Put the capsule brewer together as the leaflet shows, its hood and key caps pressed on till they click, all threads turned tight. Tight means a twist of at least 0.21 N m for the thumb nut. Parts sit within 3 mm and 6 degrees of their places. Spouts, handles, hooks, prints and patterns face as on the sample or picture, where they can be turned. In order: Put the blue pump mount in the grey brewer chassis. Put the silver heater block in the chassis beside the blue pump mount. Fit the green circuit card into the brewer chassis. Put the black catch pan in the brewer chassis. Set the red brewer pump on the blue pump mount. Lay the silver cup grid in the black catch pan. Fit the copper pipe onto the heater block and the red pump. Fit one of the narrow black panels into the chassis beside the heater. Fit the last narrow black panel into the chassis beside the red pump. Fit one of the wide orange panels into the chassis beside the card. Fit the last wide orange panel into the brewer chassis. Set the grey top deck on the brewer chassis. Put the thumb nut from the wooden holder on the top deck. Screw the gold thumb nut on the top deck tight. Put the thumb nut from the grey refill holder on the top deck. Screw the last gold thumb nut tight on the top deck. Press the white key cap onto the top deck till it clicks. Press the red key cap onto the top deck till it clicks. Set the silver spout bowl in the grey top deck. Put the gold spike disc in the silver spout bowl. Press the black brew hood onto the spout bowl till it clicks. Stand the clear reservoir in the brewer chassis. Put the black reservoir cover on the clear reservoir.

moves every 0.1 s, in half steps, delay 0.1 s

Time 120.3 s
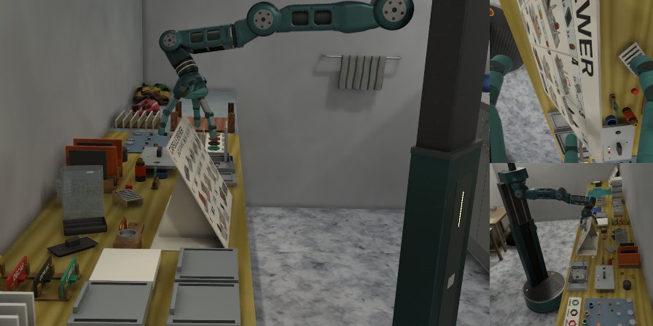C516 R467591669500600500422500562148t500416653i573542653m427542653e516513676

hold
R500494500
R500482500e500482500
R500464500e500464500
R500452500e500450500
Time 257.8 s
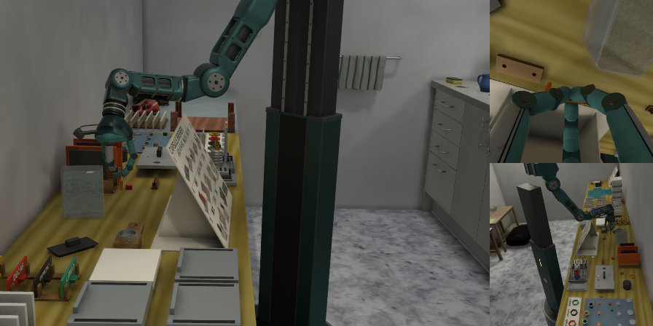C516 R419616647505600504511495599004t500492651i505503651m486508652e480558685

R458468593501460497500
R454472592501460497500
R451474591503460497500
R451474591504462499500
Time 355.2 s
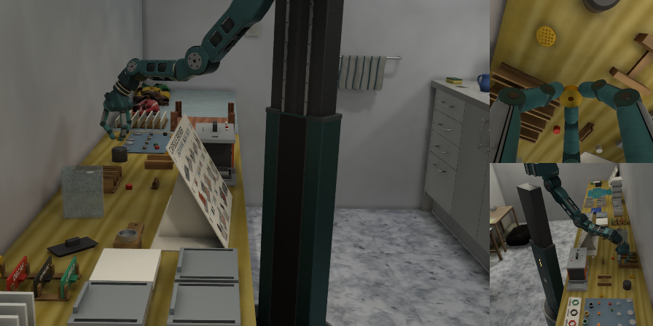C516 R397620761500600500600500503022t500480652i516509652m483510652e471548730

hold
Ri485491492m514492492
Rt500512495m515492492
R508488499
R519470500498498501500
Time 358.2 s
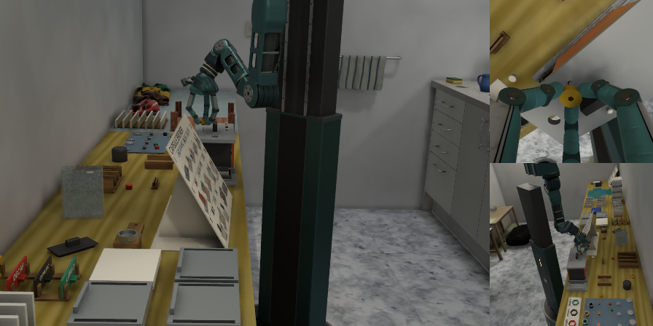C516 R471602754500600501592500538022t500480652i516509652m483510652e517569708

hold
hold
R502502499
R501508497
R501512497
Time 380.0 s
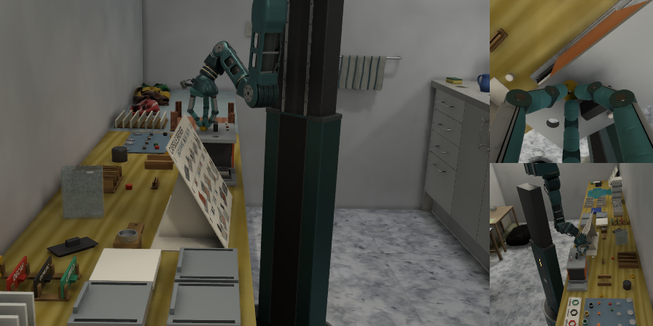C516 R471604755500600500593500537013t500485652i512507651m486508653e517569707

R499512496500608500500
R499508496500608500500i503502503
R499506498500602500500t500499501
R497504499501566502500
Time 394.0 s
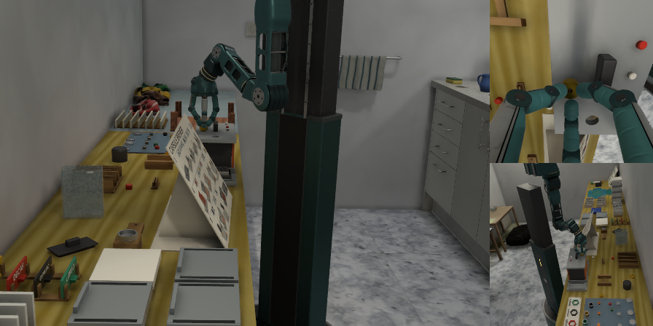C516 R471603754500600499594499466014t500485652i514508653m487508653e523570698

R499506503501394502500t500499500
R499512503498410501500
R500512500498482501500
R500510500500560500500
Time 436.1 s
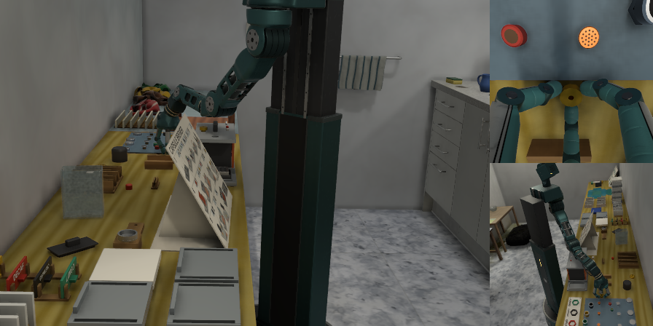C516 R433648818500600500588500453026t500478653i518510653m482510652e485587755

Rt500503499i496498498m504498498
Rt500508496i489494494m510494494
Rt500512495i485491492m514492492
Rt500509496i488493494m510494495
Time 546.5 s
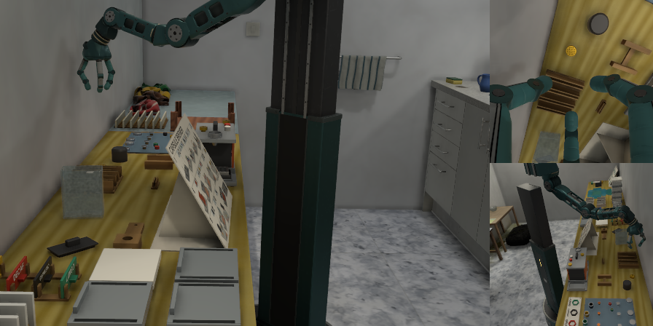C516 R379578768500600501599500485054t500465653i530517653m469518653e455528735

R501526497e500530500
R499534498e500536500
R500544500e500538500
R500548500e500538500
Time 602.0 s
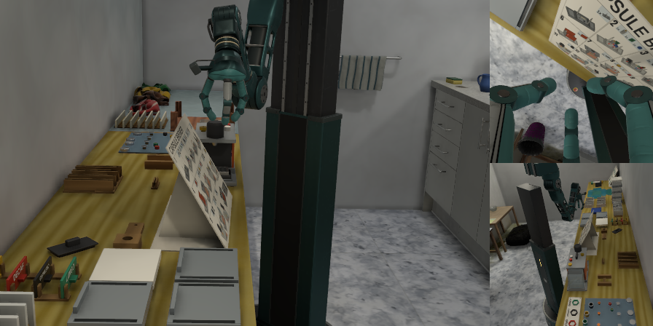C516 R495570615497600498486502599044t500470652i526515652m474515652e509564672

R596492446499480496500
R596492446499480498500
R596492444499480498500
R593496443499482498500
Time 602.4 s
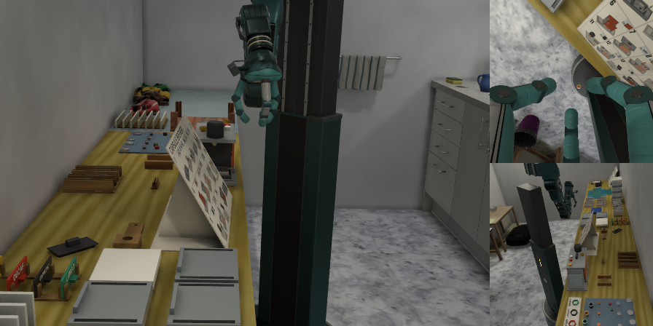C516 R516568604499600497472502596044t500470652i526515652m474515652e516561664

R592502439501482497500
R590508440502482499500
R577518446502484499500
R562528457502488499500
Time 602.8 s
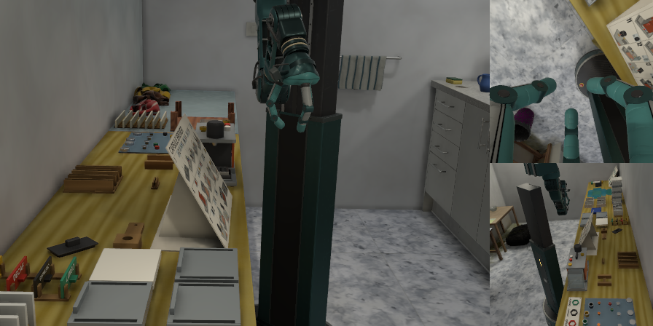C516 R536568591500600499459501591044t500470652i526515652m474515652e524556655

R538532473500492500500
R515530489
R503518497
hold
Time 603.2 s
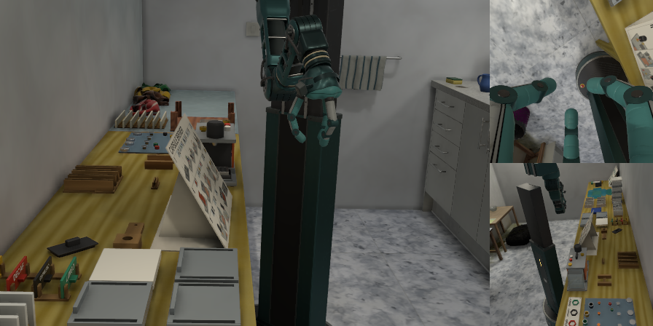C516 R546575584499600500453500588044t500470652i526515652m474515652e528555653

R498500501500500500500
hold
hold
B499500495
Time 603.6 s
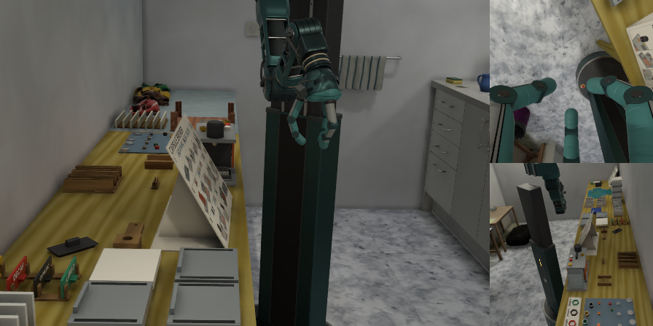C516 R545575584500600500453500588044t500470652i526515652m474515652e528555654

B498500487
B496500476
R498500501 B495500467
B493500458
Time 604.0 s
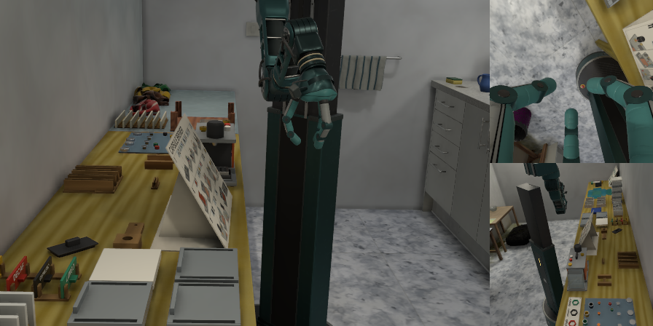C516 R541575584500600500456500590044t500470652i526515652m474515652e527555655

R498500501 B492500451
B490500443
B489501436
B488501430
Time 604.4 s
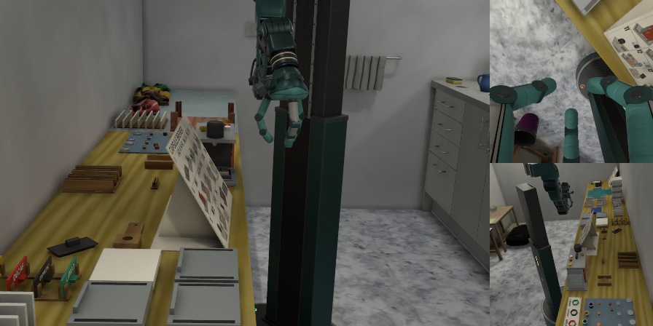C516 R524575587500600500470500595044t500470652i526515652m474515652e520555659

B488501426
R498500501 B487501423
B486501420
B486501419
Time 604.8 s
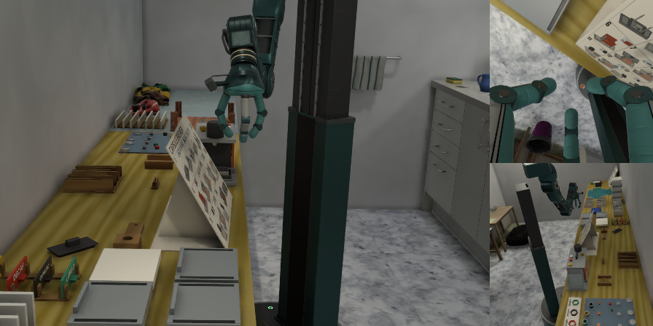C516 R500575596500600500491500600044t500470652i526515652m474515652e512555667

B486501418
B487501419
B487501421
B487501424
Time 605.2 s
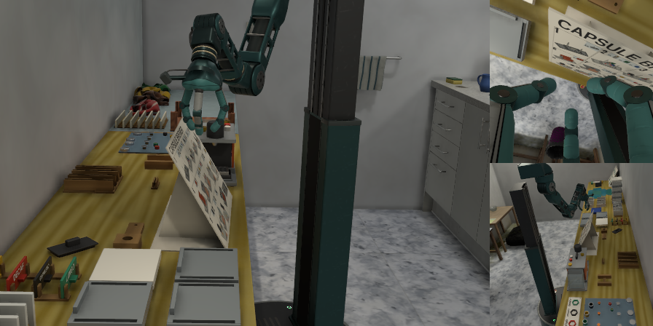C516 R476575612500600500516500599044t500470652i526515652m474515652e505555678

B488501428
B489501433
B490501439
B491501446
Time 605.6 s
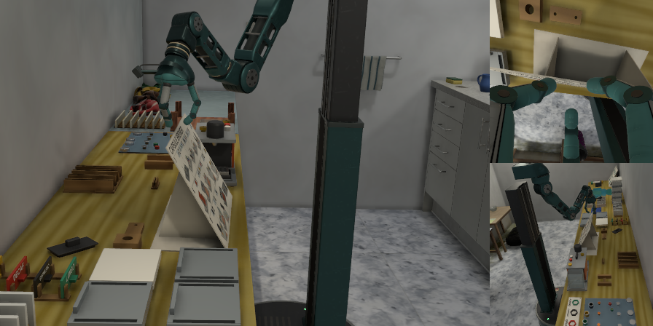C516 R459575630500600500537500593044t500470652i526515652m474515652e501555688

R501500498 B492501454
B493501462
B495500472
B497500481
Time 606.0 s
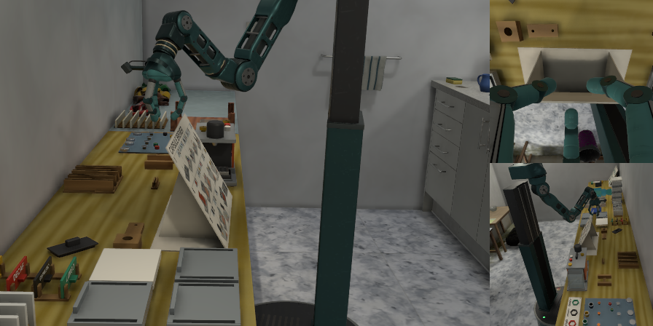C516 R450575644500600500550500587044t500470652i526515652m474515652e500555696

R500500498 B499500490
R500500498 B503500499
B514500508
B528501517
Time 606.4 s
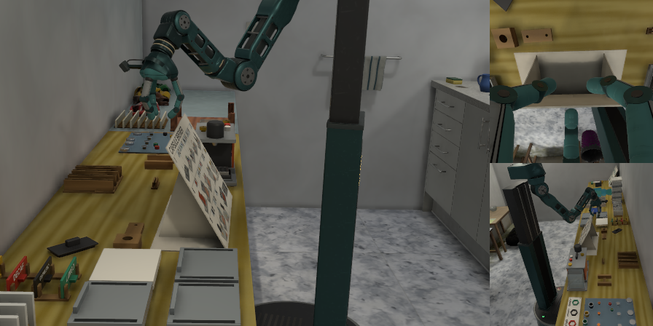C516 R448575648500600500553500585044t500470652i526515652m474515652e499555698

B541501523
B551501527
R489504501 B558502531
B562502536
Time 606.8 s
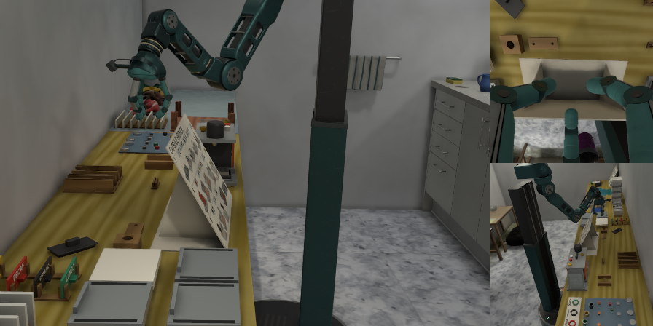C516 R438575643499600500547500588044t500470652i526515652m474515652e485555696

B562502535
B559502533
B553502530
B544501524
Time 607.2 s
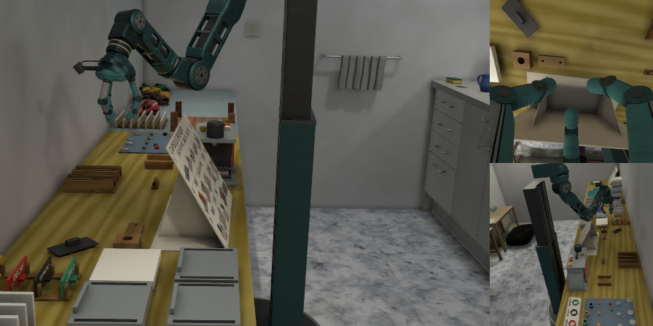C516 R420575635500600500537500593044t500470652i526515652m474515652e463555693

B532501517
R504498502 B518501511
hold
hold
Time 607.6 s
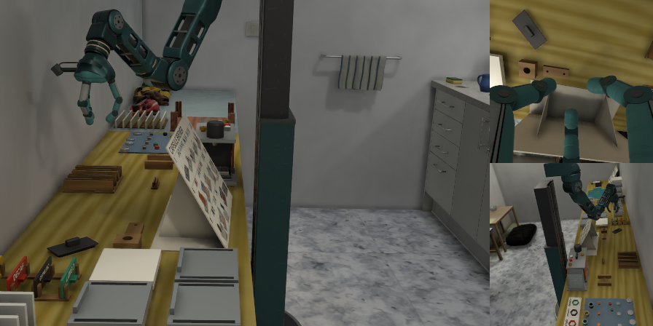C516 R410576630500600500532500595044t500470652i526515652m474515652e450555690

hold
hold
hold
hold
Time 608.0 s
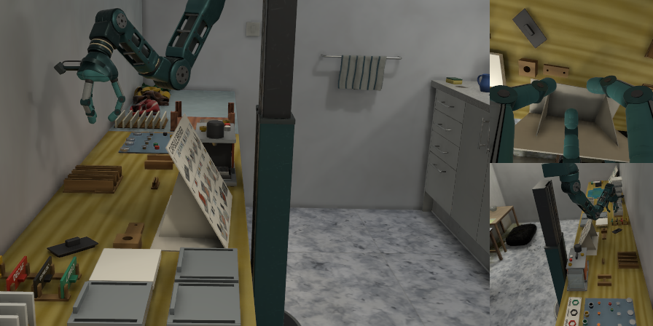C516 R412575630499600500532500595044t500470652i526515652m474515652e450555690

hold
hold
hold
hold
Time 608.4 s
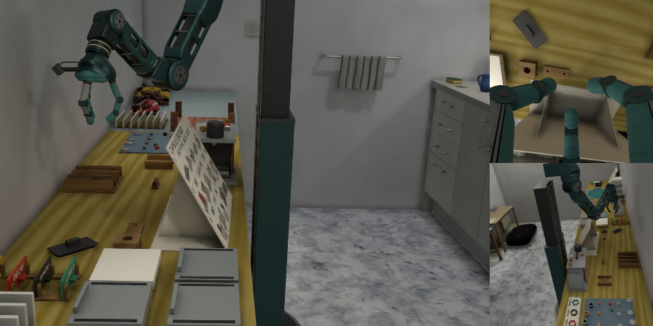C516 R411576630500600500532500595044t500470652i526515652m474515652e450555690

R495494487 B500500500
R490490471501498498500
R489496455
R488510441501496498500
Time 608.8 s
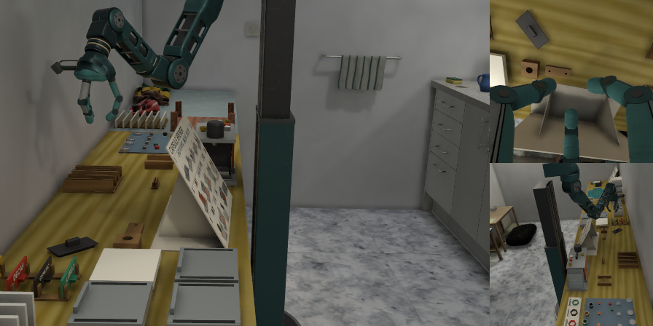C516 R410574627500600500531500595044t500470652i526515652m474515652e449553688

R486522427
R484532419500496500500
R482542418500496500500
R482546418500496500500
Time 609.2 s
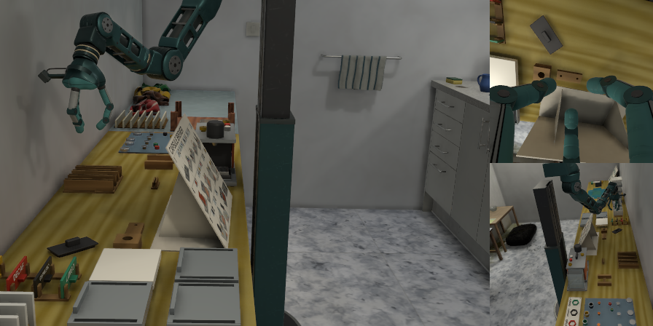C516 R407579612501600502529498596044t500470652i526515652m474515652e446545679

R485548426497496501500
R489550435496496503500
R494548453496498503500
R496542467
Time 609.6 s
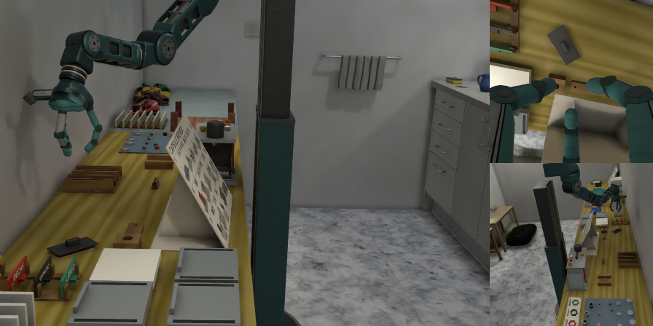C516 R404589596501600502526497596044t500470652i526515652m474515652e443533668

R499536484495500502500
R501526494
R500516500
R498502499499500502500
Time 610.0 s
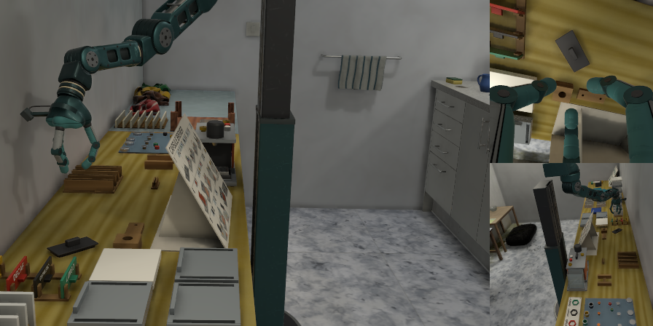C516 R404597592501600501526499597044t500470652i526515652m474515652e441527665

hold
hold
hold
hold
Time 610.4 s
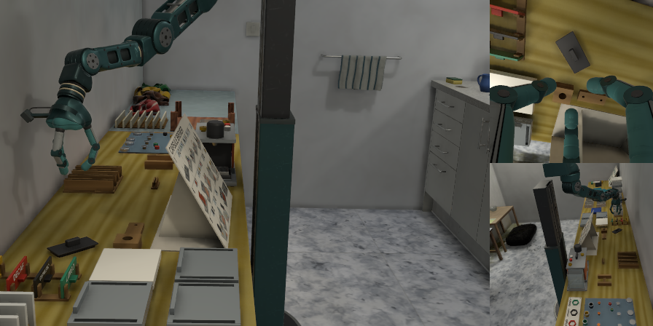C516 R404597592500600500526500597044t500470652i526515652m474515652e441527665

R500504500
R500512500e500514500
R500524500e501530503
R500536500e501542503
R500546500e498540499
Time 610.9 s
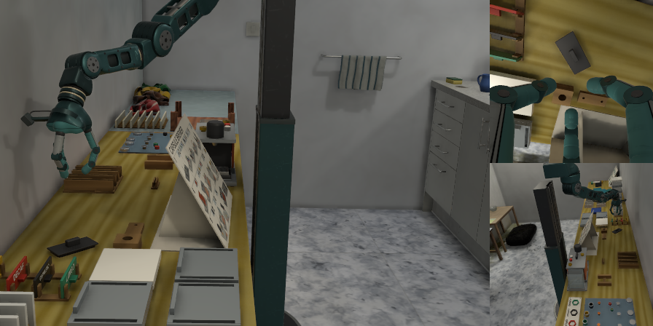C516 R404600592500600500526500597044t500470652i526515652m474515652e441530665

R500556500e497534496
R500550500e497536496
R500542500e500542500
R500540500e500544500
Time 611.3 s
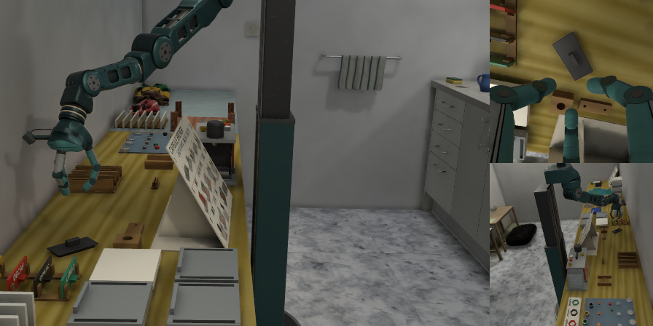C516 R404611592500600500526500597044t500470652i526515652m474515652e441538664

R500544500e498542499
R500544500e500544500
R500542500e499546502
R500542500e499544502
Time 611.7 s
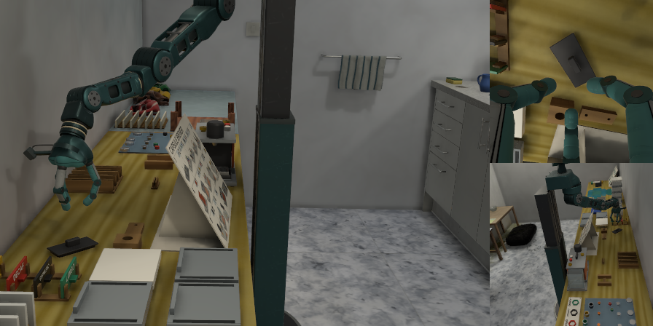C516 R404620592500600500526500597044t500470652i526515652m474515652e441547664

R499542502e500544500
R500540500e500542500
R500542500e500542500
R500538500e500544500
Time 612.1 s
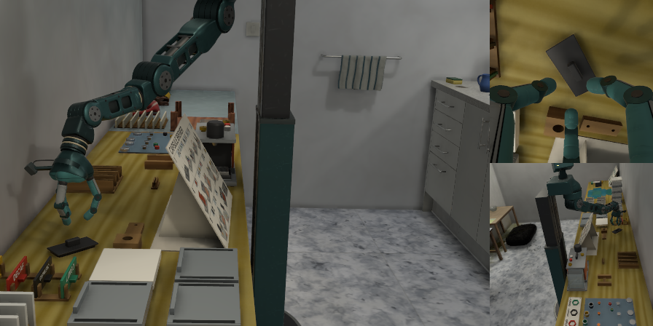C516 R404630592500600500526500597044t500470652i526515652m474515652e441556664

R500528500e502550505
R500514500e503532504
hold
hold
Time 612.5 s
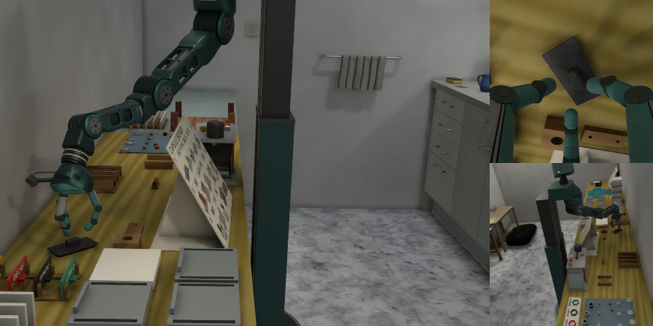C516 R404636592500600500526500597044t500470652i526515652m474515652e442565665

hold
hold
R499502502
R499512502e500512500
